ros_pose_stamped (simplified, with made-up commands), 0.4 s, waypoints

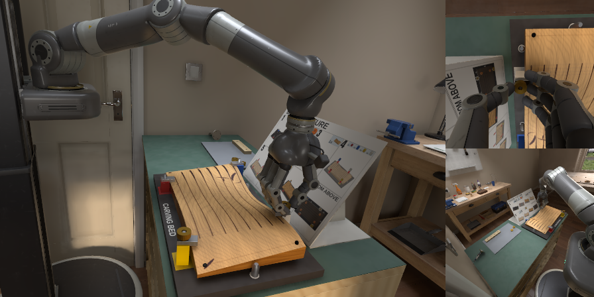R 506 -592 103, 0 0 -100, -96 26 0, 23, tips 0 -22 175, 30 17 176, 0 24 178, -30 16 176. Base. Camera 70 -995 407, 49 81 -32, 87 -49 9
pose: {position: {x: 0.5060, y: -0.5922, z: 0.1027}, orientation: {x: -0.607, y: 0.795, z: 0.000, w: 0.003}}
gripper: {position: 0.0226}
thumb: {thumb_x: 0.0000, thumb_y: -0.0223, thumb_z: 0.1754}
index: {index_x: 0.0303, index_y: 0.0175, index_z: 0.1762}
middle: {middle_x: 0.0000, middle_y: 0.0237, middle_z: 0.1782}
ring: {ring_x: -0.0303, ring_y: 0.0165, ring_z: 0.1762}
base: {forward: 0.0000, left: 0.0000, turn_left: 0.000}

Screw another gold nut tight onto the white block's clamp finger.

pose: {position: {x: 0.5046, y: -0.5933, z: 0.1036}, orientation: {x: -0.490, y: 0.872, z: -0.001, w: 0.001}}
gripper: {position: 0.0260}
thumb: {thumb_x: 0.0000, thumb_y: -0.0246, thumb_z: 0.1753}
index: {index_x: 0.0303, index_y: 0.0200, index_z: 0.1762}
middle: {middle_x: 0.0000, middle_y: 0.0262, middle_z: 0.1778}
ring: {ring_x: -0.0303, ring_y: 0.0187, ring_z: 0.1758}
base: {forward: 0.0001, left: -0.0001, turn_left: 0.001}
